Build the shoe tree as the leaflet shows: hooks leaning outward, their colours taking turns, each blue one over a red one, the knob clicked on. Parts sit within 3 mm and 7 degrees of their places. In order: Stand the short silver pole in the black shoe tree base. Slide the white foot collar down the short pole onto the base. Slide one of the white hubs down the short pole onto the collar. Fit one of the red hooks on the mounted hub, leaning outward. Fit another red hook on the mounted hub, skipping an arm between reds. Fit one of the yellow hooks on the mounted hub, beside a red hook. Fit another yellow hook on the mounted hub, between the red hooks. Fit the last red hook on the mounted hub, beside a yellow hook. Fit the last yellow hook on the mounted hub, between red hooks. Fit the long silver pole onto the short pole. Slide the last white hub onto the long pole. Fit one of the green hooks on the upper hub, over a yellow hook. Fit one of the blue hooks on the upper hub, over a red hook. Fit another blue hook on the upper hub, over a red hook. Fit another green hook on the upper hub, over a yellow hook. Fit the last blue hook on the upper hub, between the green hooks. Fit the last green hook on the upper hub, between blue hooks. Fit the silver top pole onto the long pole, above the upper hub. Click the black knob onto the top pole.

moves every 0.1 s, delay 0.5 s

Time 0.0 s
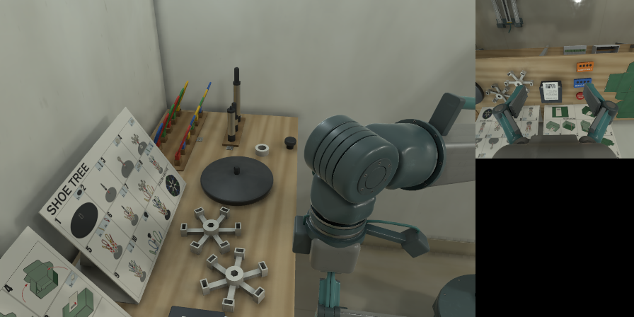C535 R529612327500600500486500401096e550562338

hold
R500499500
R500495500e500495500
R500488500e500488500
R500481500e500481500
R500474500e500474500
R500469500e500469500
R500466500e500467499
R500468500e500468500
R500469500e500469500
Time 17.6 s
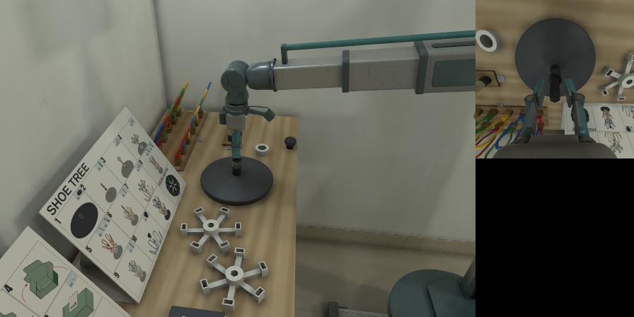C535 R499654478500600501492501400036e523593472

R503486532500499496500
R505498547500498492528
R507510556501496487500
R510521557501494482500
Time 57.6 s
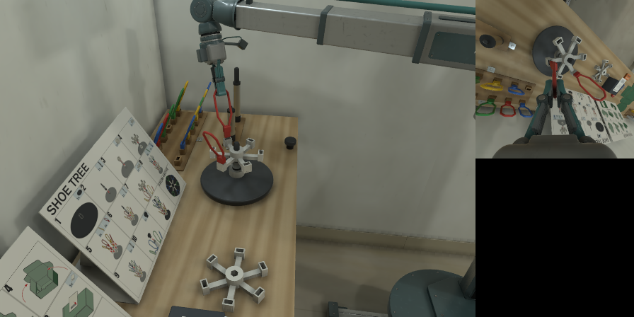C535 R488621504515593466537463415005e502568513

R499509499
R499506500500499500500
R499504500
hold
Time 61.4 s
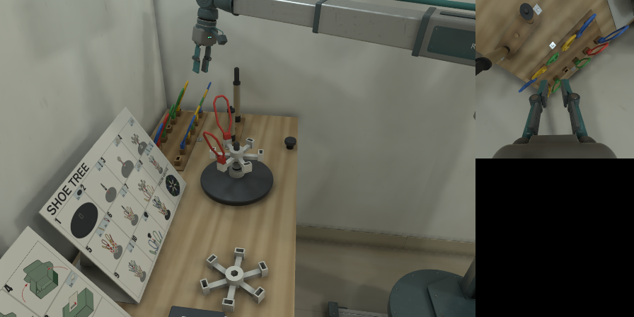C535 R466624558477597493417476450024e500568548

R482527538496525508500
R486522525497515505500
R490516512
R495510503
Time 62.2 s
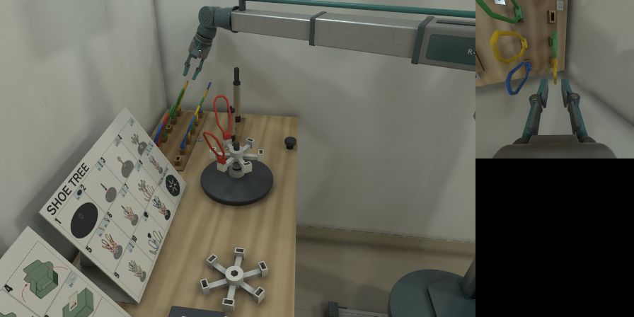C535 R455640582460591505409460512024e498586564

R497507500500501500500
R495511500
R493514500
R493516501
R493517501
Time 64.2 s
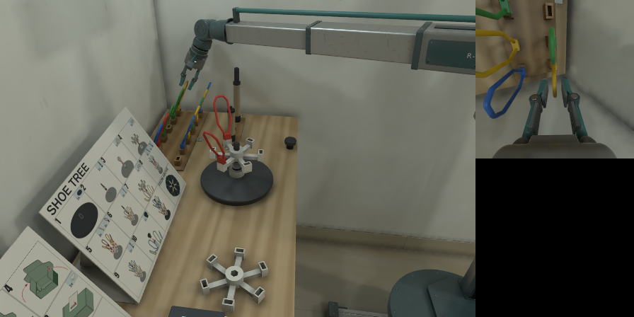C535 R451649582460591506410459513020e494595565

hold
hold
R500498500
R500494500
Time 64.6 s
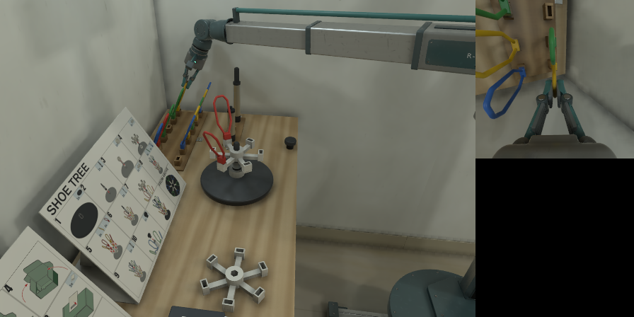C535 R451650582460591506410459513005e494595565

R500488500
R500482500
R501473500
R502464499
R506450498501498499500
R511439496501496499500
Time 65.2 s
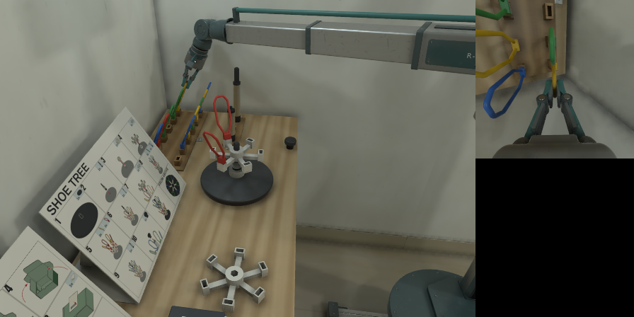C535 R451649582460591506410459513005e494593565

R519435493501492498500
R526437489500489498500
R535446482500485497500
R543454475500483496500
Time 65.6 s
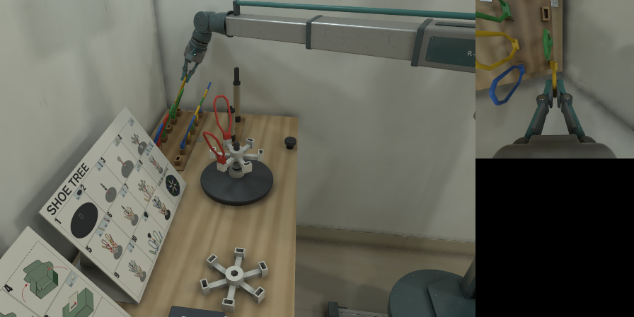C535 R451640582460591506410459513005e495584564

R548464466500481496500
R550473459500480496500
R549483452500478497500
R546491446500477497500
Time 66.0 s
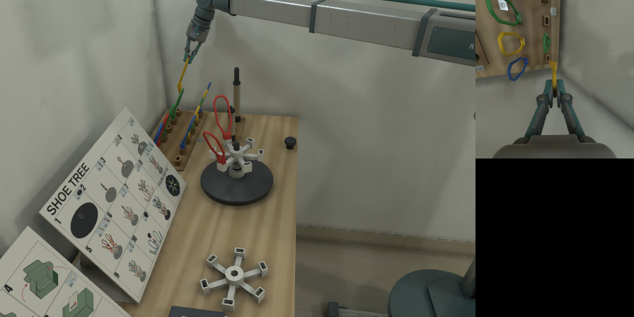C535 R458619579461592503408461505005e501565563

R543498441500476497500
R541502437499475498500
R540507435499475498500
R539509433498475499500
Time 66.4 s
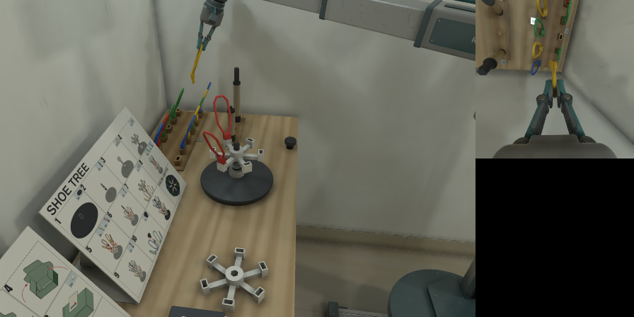C535 R475606566466594495408465482005e515555555

R538511433498475499500
R538512432497476500500
R537513433497478500500
R537514435497481501500
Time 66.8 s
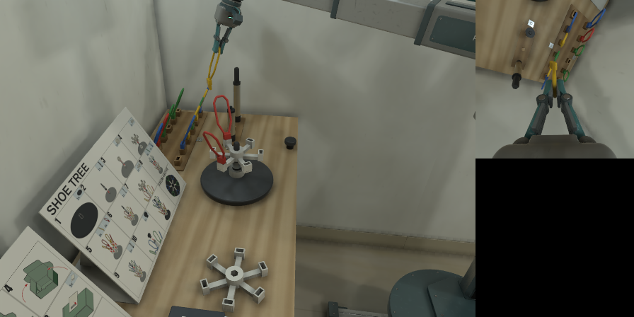C535 R487606549470595487414467460005e526555540

R536515438498483501500
R534516441498486501500
R527515455499490501500
R518514470499494500500
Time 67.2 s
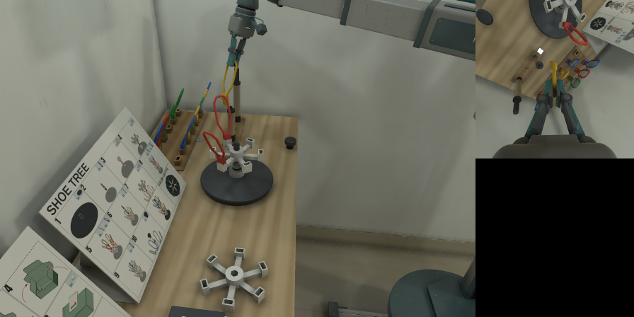C535 R500610527476594477428467439005e536558524

R509512485
R503510494
R501506498
hold
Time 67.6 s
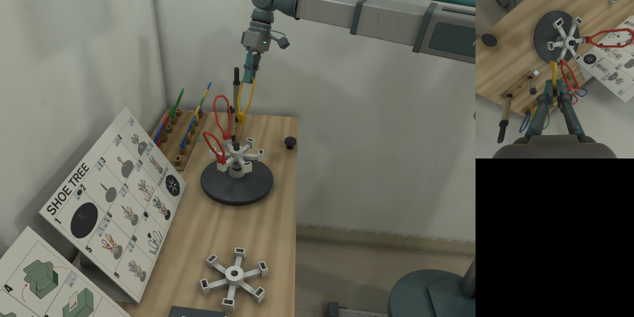C535 R511615506479593471442465427005e546563509

hold
hold
R502502500500500502500
R503504500500500503500
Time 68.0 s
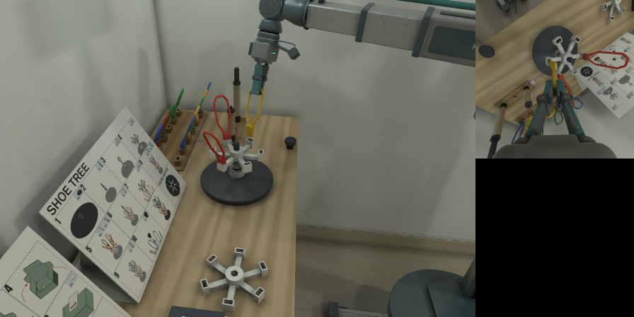C535 R515619501481593470444464425005e548566506

R503507500
R502509500
R501510500
R500511500
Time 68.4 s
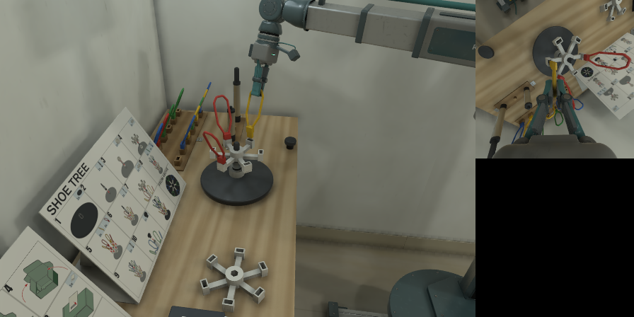C535 R515619501480593470445464425005e548567506

R500511500
R500511500
R500509500
R500506500
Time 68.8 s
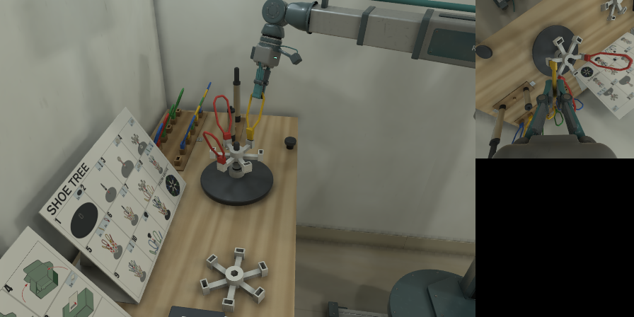C535 R516622501478593470445463425005e550569506

R500503500
hold
R500501500
hold
